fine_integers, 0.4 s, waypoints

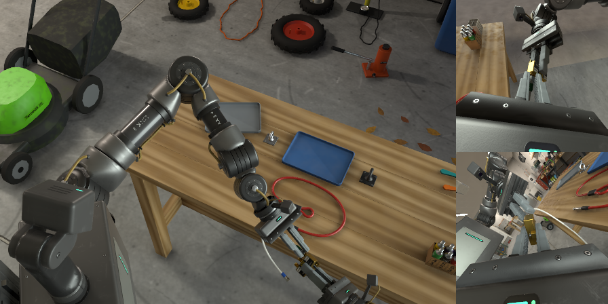R 562 6 969, -43 90 -1, 70 33 -64, 16. L 555 46 993, 44 -70 -56, -89 -41 -18, 11. Camera 249 -362 2046, 17 58 -80, 96 -29 -1
56162,571,96861,-12543,-9771,-3422,1605,55482,4586,99300,20364,-14368,12184,1112

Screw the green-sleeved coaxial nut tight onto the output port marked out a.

56250,570,96932,-12541,-9644,-3442,0,55428,4407,99169,20255,-16036,13921,786
